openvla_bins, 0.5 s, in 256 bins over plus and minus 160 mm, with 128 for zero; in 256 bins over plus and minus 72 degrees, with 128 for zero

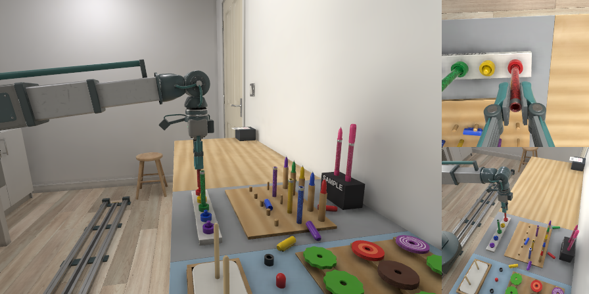R -66 48 733, 2 97 22, -18 -22 96, 11. Base. Camera 1141, -2 -97 -22

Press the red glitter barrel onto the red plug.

128 139 131 128 128 128 0 128 128 128
